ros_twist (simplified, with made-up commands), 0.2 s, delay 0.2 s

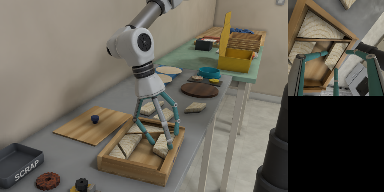R 336 139 40, -33 -7 -94, -93 -12 34, 75, tips 0 -41 200, 39 23 199, -39 23 199. Base. Camera 97 818 463, 39 -84 -37, -90 -43 4

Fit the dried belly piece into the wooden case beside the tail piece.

twist: {linear: {x: -0.058, y: 0.039, z: 0.000}, angular: {x: 0.00, y: 0.01, z: 0.00}}
gripper: {position: 0.074}
thumb: {thumb_x: 0.000, thumb_y: 0.000, thumb_z: 0.000}
index: {index_x: 0.000, index_y: 0.000, index_z: 0.000}
middle: {middle_x: 0.000, middle_y: 0.000, middle_z: 0.000}
cmd_vel: {linear: {x: 0.000, y: 0.000}, angular: {z: 0.00}}
